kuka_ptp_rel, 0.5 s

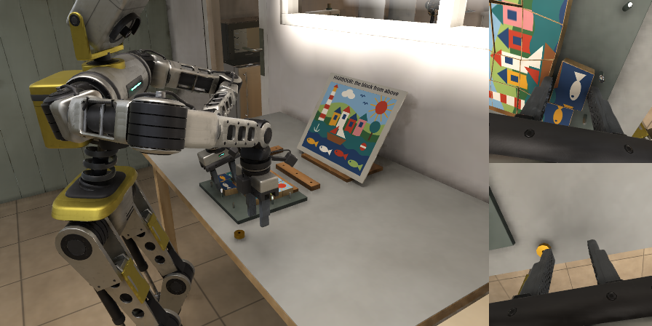R joints 101 41 -117 107 -88 69 30, 419 -171 87, 0 0 -100, 56 -83 0, 45. L joints 70 30 -97 126 57 -95 41, 313 88 42, 17 11 -98, -82 -53 -20, 48. Torso joints 431. Base. Camera 468 -977 601, -8 90 -42, 100 7 -5

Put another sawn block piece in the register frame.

L: PTP_REL {A1 0.29, A2 1.22, A3 0.26, A4 -0.57, A5 0.16, A6 0.82, A7 -1.59}
